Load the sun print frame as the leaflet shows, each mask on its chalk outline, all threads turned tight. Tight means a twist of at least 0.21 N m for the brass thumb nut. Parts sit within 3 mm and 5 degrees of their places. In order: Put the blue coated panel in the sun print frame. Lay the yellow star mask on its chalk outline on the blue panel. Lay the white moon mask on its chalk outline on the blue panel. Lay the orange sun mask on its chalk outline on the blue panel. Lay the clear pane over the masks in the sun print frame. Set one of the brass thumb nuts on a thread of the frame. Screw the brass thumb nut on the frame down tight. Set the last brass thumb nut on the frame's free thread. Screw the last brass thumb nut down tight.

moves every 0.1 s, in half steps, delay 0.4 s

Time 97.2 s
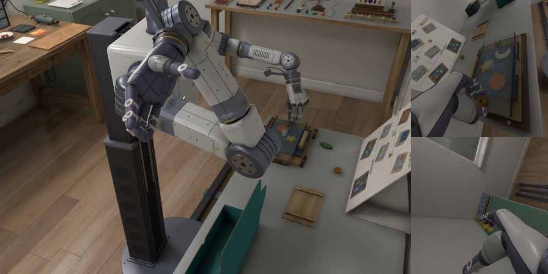C536 R483574374538495408423553465096t515488623i521606624m504606625r487607622l472604602e524636420 L586722582500600501488499599019t515470625i524436626m506437624r489457556l478459551e514667642

L500500500502520501500t501485496i498510497m500505499
L500500500502460501500t500495499i499504499m500502500
L499500502501412498500t500501500i500499500m500499500
L499500502501384498500t500503500i500497500m500497500
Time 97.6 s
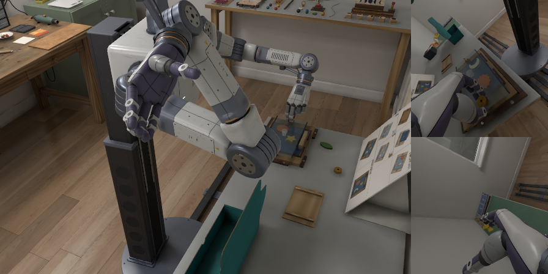C536 R483574374538495408423553465096t515488623i521606624m504606625r487607622l472604602e524636420 L586722581500600500557500582019t515470625i524436626m506437624r489457556l478459551e530670633

L500500500499378497500t501505500i500495500m500495500e406476558
L500500500498378499500t501507499i500492499m500492499r500502504l500500503
L499500497498384499500t500505500i500494500m500492500r500501504l500501503e410500528
L500500496499386497500i500497499m500497500r500502507l501502506e403558488
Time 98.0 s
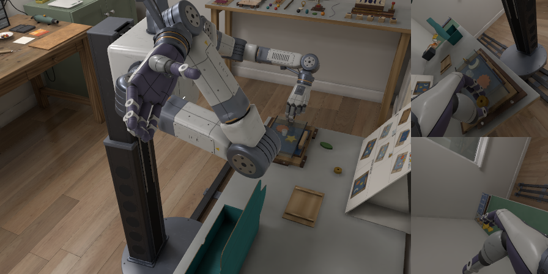C536 R483574374538495408423553465096t515488623i521606624m504606625r487607622l472604602e524636420 L586722581500600501543499590021t514472625i524435626m506436625r489457556l478459551e527669635

L499500497499384497500t500500501e404596455
L499500502501380498500t500499500i500501500r500500504l500500503e417606433
L501498503501378498500r500500502l500500502
L503498499501376498500r500500502
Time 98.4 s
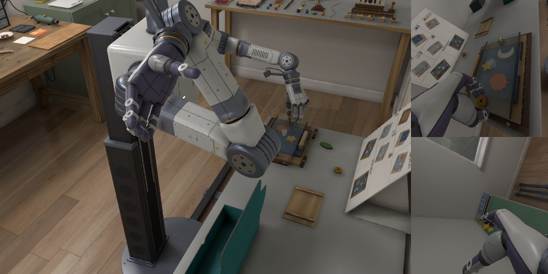C536 R483574374538495408423553465096t515488623i521606624m504606625r487607622l472604602e524636420 L586722582499600501464499593035t515478624i524428626m506428625r490459559l478459553e510665644

L503498499501376498500t500495500i500504500m500503501r500500502l501501502
L501500498503376499500t500494500i500506500m500504501
L501500498503380499500i500506500m500505500
L500498496503416499500t500495500i500506500m500506500
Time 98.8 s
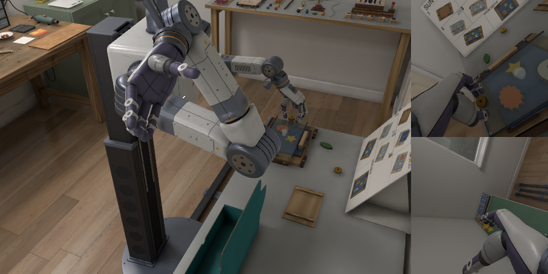C536 R483574374538495408423553465096t515488623i521606624m504606625r487607622l472604602e524636420 L585722582499600500408499539035t515478625i524428626m506428625r490459564l478460558e494685633

L500498496502460501500t501499500i500506500m500506500
Li500506500m500505500
L499500502500498500500t501496499i499502499m500502499
Lt501488497i499504498m500504498r500500499l500499499
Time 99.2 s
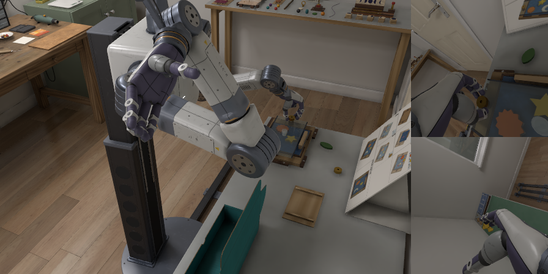C536 R483574374538495408423553465096t515488623i521606624m504606625r487607622l472604602e524636420 L586722582500600500410500457026t514474625i524433626m506432626r490459566l479461560e494703608

Lt501481494i498507497m500507496r500500497l501500497
L500500500502516501500t500485496i499506498m500506497
L499500502502552501500i499507498r500500497l501499497
L501500503500586500500r500500497l501499497
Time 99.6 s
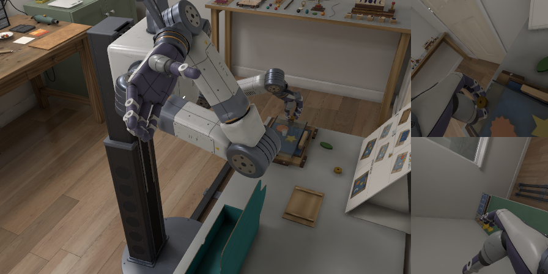C536 R483574374538495408423553465096t515488623i521606624m504606625r487607622l472604602e524636420 L586722581500600500419500442022t515474625i524438626m506436626r490459566l479461560e496705601

L499500502499602502500t500485496m500507498
L499500502499608502500t500483495i498508498m500508497r500500497l500500498
L502500501498608499500t500481494i498509497r500499497l500500498
L502500501498606499500l500500498
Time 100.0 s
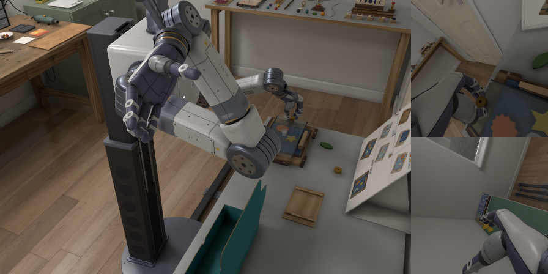C536 R483575373538495408423553465096t515488623i521606624m504606625r487607622l472604602e524636420 L586722581500600501411500454019t515471624i524437625m506436625r490460563l479461557e494703606

L501500503498606499500r500499497l500499498e545398590
L501500503497606501500e559408566
L502500501497606501500
L502500501500606500500r500499499l500499499e575456512
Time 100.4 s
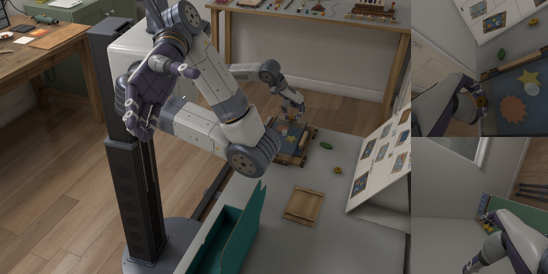C536 R483574374538495408423553465096t515488623i521606624m504606625r487607622l472604602e524636420 L585722581499600501403499524019t515471624i524438625m506436625r490459559l479460554e493689629

L502500501500606500500
L502500501497608501500
L502500501497608501500
L503500499499608502500
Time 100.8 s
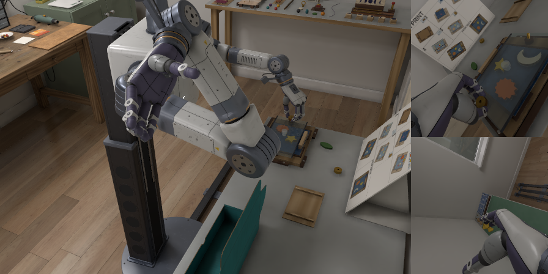C536 R483574374538495408423553465096t515488623i521606624m504606625r487607622l472604602e524636420 L585722581499600501443499582019t515471624i524438625m506436625r490458557l478459552e503671643

L503500499500608500500
L503498499499594502500
L503498499499558502500
L501498498502504501500t500489497i499505499m500505498
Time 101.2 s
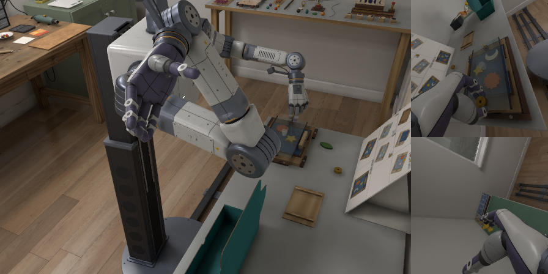C536 R483574374538495408423553465096t515488623i521606624m504606625r487607622l472604602e524636420 L585722581500600501512499599019t515471624i524438625m506436625r490458556l478458551e519669639

L501500498500444500500t500498500i500501500m500501500
L501500498500402500500t500502500i500498500m500499500
L501500498500382500500t500504500i500496500m500496500e410488555
L500500500501380498500t500506500i500492500m500494500r500501501l500501501
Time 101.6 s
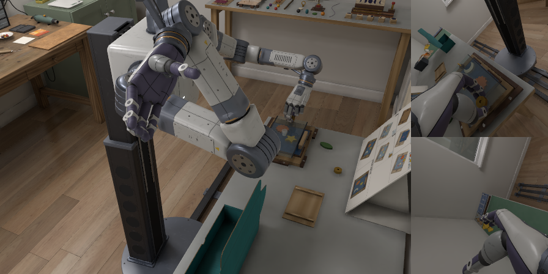C536 R483574374538495408423553465096t515488623i521606624m504606625r487607622l472604602e524636420 L585722582500600500566500575019t515471624i524438625m506436625r490458556l478458551e532671630

L500500500499380497500t500506500i499492500m500494500r500503503e406486543
L501498498499382497500t500503500i499495500m500497500r500502506l501502505e405520515
L499498497499384497500l501501503e410554486
L500500500501386498500e418574463
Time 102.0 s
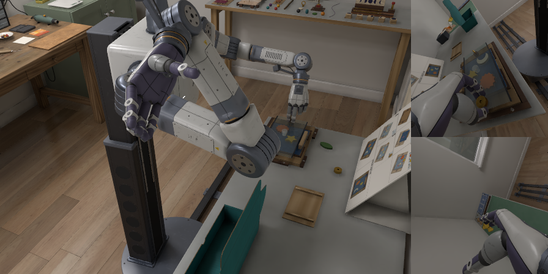C536 R483574374538495408423553465096t515488623i521606624m504606625r487607622l472604602e524636420 L585722581499600501517499599024t515473625i524435625m507434625r490458556l478458551e521669638

L500502500501384498500i500501500r500500502l500501504
L502500501501380498500r500500502
L501500498501378498500r500500502e470612386
L501500498500378500500t500494500i500505500m500505500r500500503l501500502
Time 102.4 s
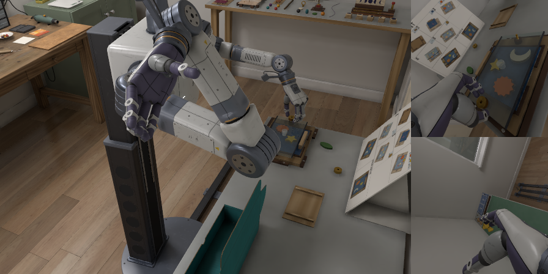C536 R483574374538495408423553465096t515488623i521606624m504606625r487607622l472604602e524636420 L585722581499600501440499580035t515478624i523428626m507429625r490460561l479460555e503672642

L501500498502378501500i500505500
L501500498502388501500i500505500m500505500
L500500496502428501500i500506500m500505500
L500500496502470501500t501500500i500505500m500505500
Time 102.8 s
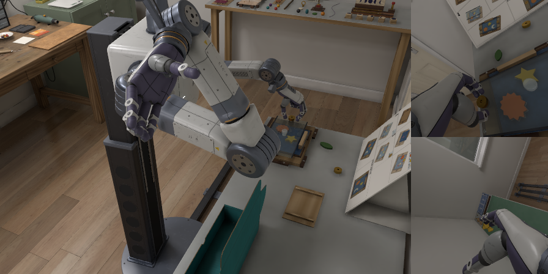C536 R483574374538495408423553465096t515488623i521606624m504606625r487607622l472604602e524636420 L585722582500600500401500512034t515478624i523429625m507429625r490460564l478461558e492690627

Lt501499500i500501500m500501500
Lt501492498i500503498m500503498r500500499l500500499
Lt501484496i499506498m499506497r500500497l500500498
L500502500502530501500t501481494i499509497m499509496l501500497
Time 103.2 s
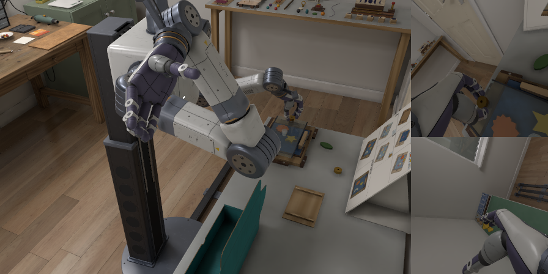C536 R483574374538495408423553465096t515488623i521606624m504606625r487607622l472604602e524636420 L586722581501600499417500444024t514473625i523434626m507434625r490460566l479461560e495705603

L500502500502574501500r500500497
L499500502500608500500i499509498m500510497r500500497l501500497
L499500502499620502500m500509497r500500497
L502500501499622502500t501483495r500500497l500500498
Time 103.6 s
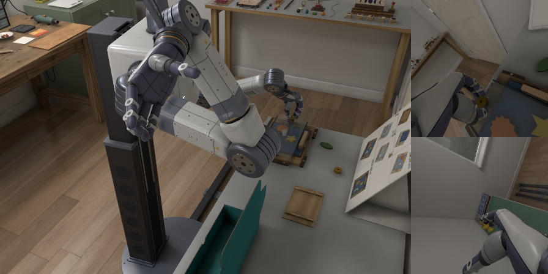C536 R483574374538495408423553465096t515488623i521606624m504606625r487607622l472604602e524636420 L585722581500600500419500442021t515471624i524436625m506435625r490460565l479461559e496705602

L500500500499622502500i498509497r500500497l500500498
L500500500497620501500
L500500500497616501500r500499498l500499498e567398569
L502500501497612501500
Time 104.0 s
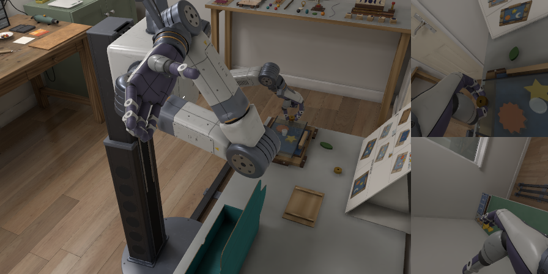C536 R483574374538495408423553465096t515488623i521606624m504606625r487607622l472604602e524636420 L585722581500600501400500500019t515470624i524437625m506436625r490460561l480461555e492694622

L502500501498614499500e579466503
L502500501498616499500r499499499l500499499
L500500500497618501500
L500500500499622502500
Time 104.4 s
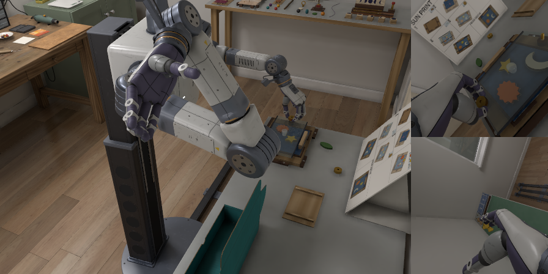C536 R483574374538495408423553465096t515488623i521606624m504606625r487607622l472604602e524636420 L585722581499600501431498573019t515470624i524437625m506436625r491460558l479461553e501672642

L501500498499624502500t500483495r500499499l500499499
L501498498500606500500
L501498498502560501500
L500500500502504501500t499489497i499505498m500505498
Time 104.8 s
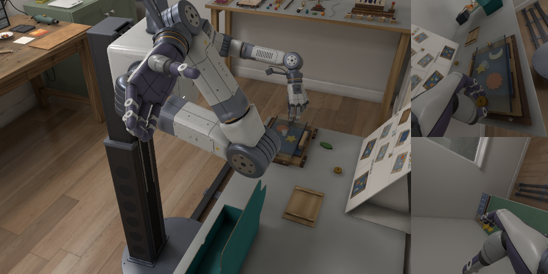C536 R483574374538495408423553465096t515488623i521606624m504606625r487607622l472604602e524636420 L585722581500600501503499600019t515470624i524437625m506436625r490459557l479459552e517668640

L500500500500444500500t500498500i500501500m500501500
L500500500501402498500t500502500i500498500m500498500
L500500500501382498500t501504500i500496500m500496500e410482560
L500500500500380500500t501506500i500493500m500493500r500501502l500501501
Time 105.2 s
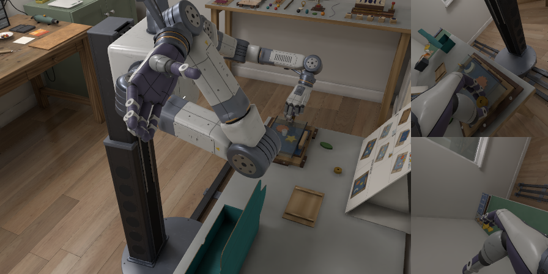C536 R483574374538495408423553465096t515488623i521606624m504606625r487607622l472604602e524636420 L585722581500600500566500575019t516471624i524437625m506436625r490458556l478458551e532670631

L500500500498380499500t500506500i499493500l501502503e410480545
L501498498499384497500t500504500i499496500r500501506l501502505e409516516
L499500497499384497500t500501500e400576474
L500500500501384498500m501500500e407604444
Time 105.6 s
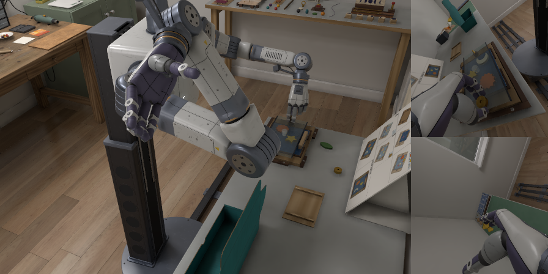C536 R483574374538495408423553465096t515488623i521606624m504606625r487607622l472604602e524636420 L585722581500600501518499598024t515473624i524435625m506434625r490458556l478458551e521668639

L501502503501380498500t500499500r500500502l500500502
L502500501503378499500r500500502
L502500501501376498500r500500502l500500502e470608381
L502498501503378499500t500495500i500504500m500505500r500500503l500500503
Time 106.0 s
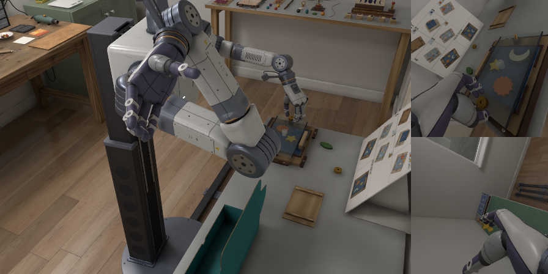C536 R483574374538495408423553465096t515488623i521606624m504606625r487607622l472604602e524636420 L585722581499600500441499581035t515478624i524429625m506428625r490460561l479461555e503672642

L501500498503376499500
L501498498503388499500t500495500i500504500m500505500
L500500496502428501500t500496500i500504500m500505500
L499500497502470501500t500501500i500504500m500505500
